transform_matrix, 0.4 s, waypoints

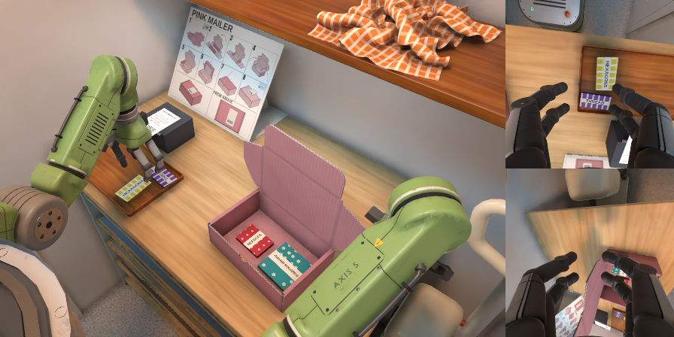R 584 -226 991, 38 23 -89, -92 8 -37, 36, tips 18 -26 147, 18 26 146, -18 26 147, -18 -26 147. L 450 336 909, 0 -1 -100, -9 100 -1, 65, tips 18 40 146, 18 -41 146, -18 -40 146, -18 40 146. Base. Camera 147 -325 1580, 51 48 -71, 68 -73 0
right matrix: 0.020 -0.925 0.380 0.584 -0.969 0.076 0.235 -0.226 -0.246 -0.372 -0.895 0.991; gripper: 0.036; thumb: 0.018 -0.026 0.147; index: 0.018 0.026 0.146; middle: -0.018 0.026 0.147; ring: -0.018 -0.026 0.147
left matrix: -0.996 -0.094 0.000 0.450 -0.094 0.996 -0.005 0.336 0.000 -0.005 -1.000 0.909; gripper: 0.065; thumb: 0.018 0.040 0.146; index: 0.018 -0.041 0.146; middle: -0.018 -0.040 0.146; ring: -0.018 0.040 0.146
base: 0.000 0.000 0.000

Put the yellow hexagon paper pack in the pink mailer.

right matrix: 0.019 -0.925 0.380 0.584 -0.969 0.075 0.233 -0.226 -0.244 -0.372 -0.895 0.991; index: 0.018 0.026 0.147
left matrix: -0.992 -0.128 -0.006 0.431 -0.128 0.992 0.001 0.374 0.006 0.001 -1.000 0.906; gripper: 0.066; thumb: 0.018 0.041 0.146
